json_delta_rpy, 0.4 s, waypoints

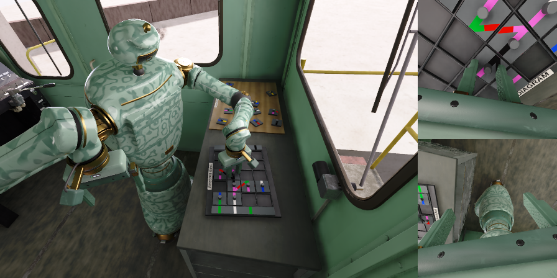R 363 -340 250, 0 1 -100, -64 -77 -1, 110. L 507 8 36, 0 0 -100, -51 -86 0, 30. Base. Camera 707 -410 662, -43 58 -69, 83 56 -5

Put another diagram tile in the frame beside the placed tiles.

{"right": {"position": {"x": -0.2, "y": 0.1, "z": 0.2}}, "left": {"position": {"x": -1.9, "y": 3.3, "z": 12.6}, "rotation": {"roll": 0.0, "pitch": 0.0, "yaw": -0.5}}, "base": {"forward": 0.1, "left": 0.1, "turn_left": 0.0}}
